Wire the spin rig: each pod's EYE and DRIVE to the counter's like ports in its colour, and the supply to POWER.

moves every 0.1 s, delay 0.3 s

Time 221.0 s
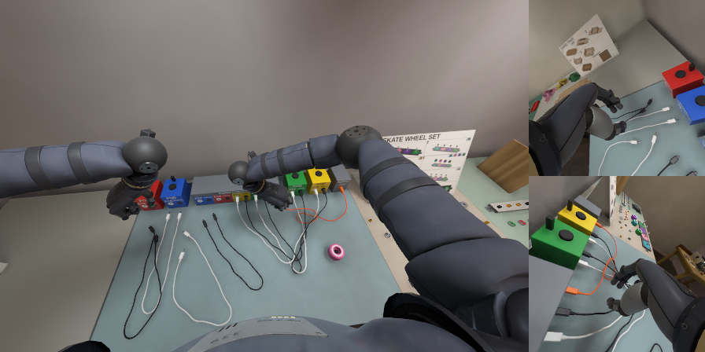C550 R510647341508600503599492488025t515527625i524567625m506567625r490541566l478540559e549567327 L412612317499600505596500529025t515473624i523434625m506433625r490460566l479461560e373548280 E493550

R500486500 L509508503500499500500e509494511
R501471500e504472503 L519517507500497500500e519490523
R506457500501500502500e511460503 L529525510500495500500e531490534
R513449499501500503500e519451500 L535531512500494500500e535498537
R525451496500500503500e527444496 L537534513500493500500e537511535
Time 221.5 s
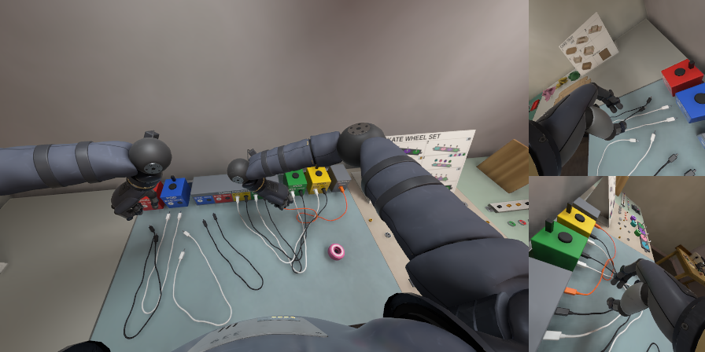C550 R510642341508600503599492488025t515527625i524567625m506567625r490541566l478540559e550565328 L415615318499600505595500530025t515473624i523434625m506433625r490460566l479461560e375546282 E493550

R536458494500500503500e538451491 L537535513500491500500
R541471493500500503500e545469489 L536535513500491500500
R541484493500500502500 L535535513500491499500
R532493495 L533537513501492499500
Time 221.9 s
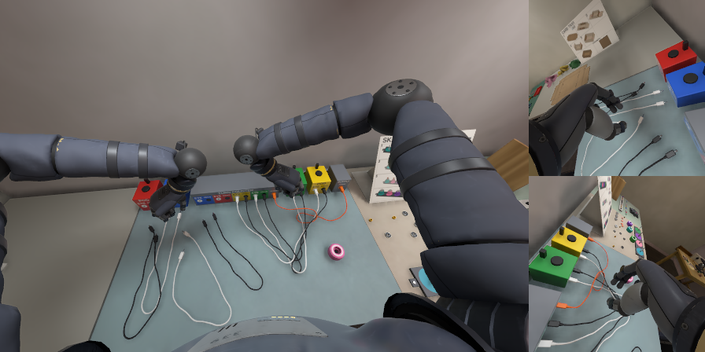C550 R516624340505600505599496488025t515527625i524567625m506567625r490541566l478540559e557544327 L427627322498600505593500538025t515473624i523434625m506433625r490460566l479461560e390546297 E493550

R521497497 L529540513501493500500
R510499499500500500500 L520539511500494500500
R503499500 L511536509500496499500
L504527506501498499500
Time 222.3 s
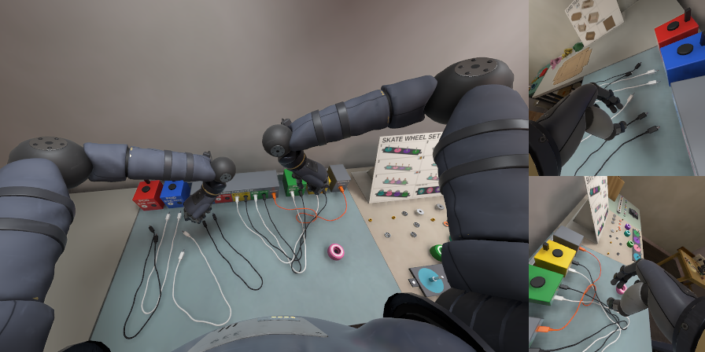C550 R532616337501600505599500489025t515527625i524567625m506567625r490541566l478540559e575535323 L442643328497600504586500550025t515473624i523434625m506433625r490460566l479461560e405559307 E493550

L500518503
R500500499 L499509501
L499503500
hold
